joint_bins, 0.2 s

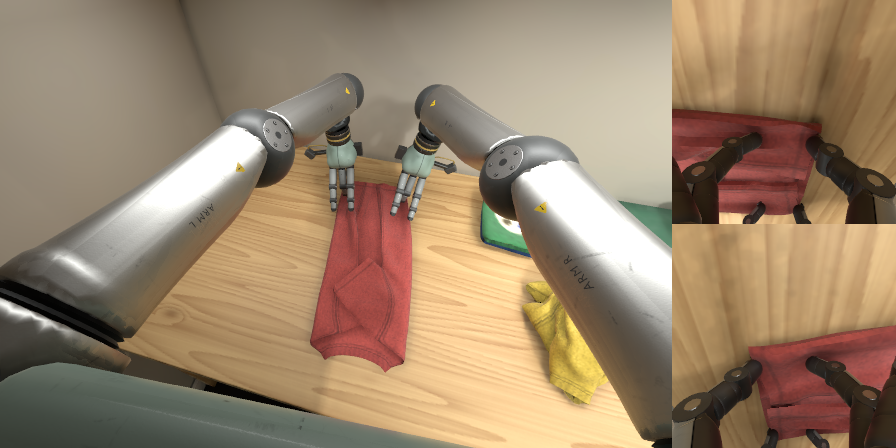R joints 89 -9 -147 21 -48 60 -36, 720 -67 22, -5 20 -98, -100 -1 5, 41, tips 0 -30 145, 23 103 129, 0 29 147, -23 103 129. L joints 89 -8 -141 20 -56 57 -44, 716 79 23, -4 -20 -98, 100 0 -4, 41, tips 0 30 145, 23 -102 129, 0 -29 147, -23 -102 129. Torso joints 661. Base. Head 10 52. Camera 131 13 600, 60 11 -79, 17 -99 0

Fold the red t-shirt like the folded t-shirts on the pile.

127 128 127 127 130 128 130 85 128 128 128 128 128 128 128 128 128 128 128 128 127 128 126 127 131 129 130 84 128 128 128 128 128 128 128 128 128 128 128 128 128 128 128 128 128 128
